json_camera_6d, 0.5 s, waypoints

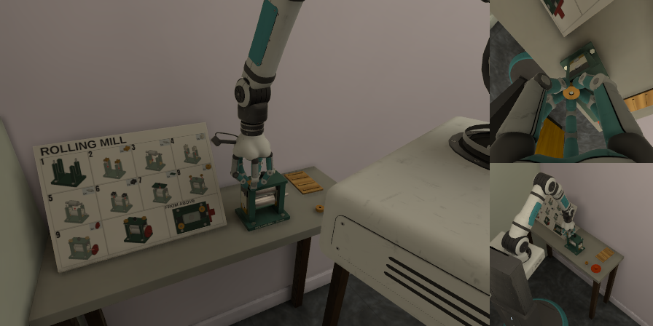R 18 53 798, 0 89 46, 90 -20 40, 20, tips 0 -18 146, 17 -6 146, 11 15 147, -11 15 146, -17 -5 147. Base. Camera 1364, 0 -89 -46
{"arm": {"position": [0.018, 0.053, 0.798], "rotation": [-0.444, -0.410, 0.797, 0.896, -0.202, 0.395], "gripper": 0.020, "thumb": [0.000, -0.018, 0.146], "index": [0.017, -0.006, 0.146], "middle": [0.011, 0.015, 0.147], "ring": [-0.011, 0.015, 0.146], "little": [-0.017, -0.005, 0.147]}, "base": [0.000, 0.000, 0.000]}

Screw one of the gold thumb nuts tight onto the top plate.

{"arm": {"position": [0.019, 0.053, 0.798], "rotation": [0.554, -0.380, 0.741, 0.833, 0.255, -0.492], "gripper": 0.006, "thumb": [0.000, -0.002, 0.137], "index": [-0.003, 0.002, 0.133], "middle": [-0.003, -0.004, 0.133], "ring": [0.000, -0.003, 0.133], "little": [0.006, 0.002, 0.132]}, "base": [0.000, -0.001, 0.000]}
